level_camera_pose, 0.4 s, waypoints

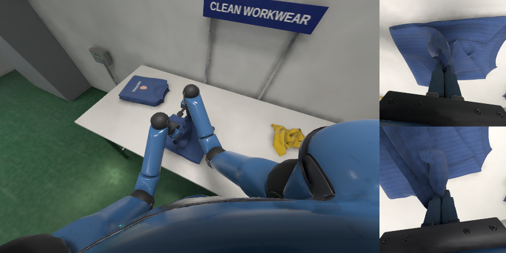R -1 641 532, -3 97 25, -89 -14 43, 7. L -71 641 368, 21 95 24, -73 -1 68, 6. Base. Head -15 56. Camera 1615, 0 83 56, 100 0 0
R500660383497597525411486543007 L482660342521595524427499568006 B500500500 E500500

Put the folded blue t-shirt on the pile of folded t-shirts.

R479680395503598521411493544007 L460680353532595504430521569007 E501500
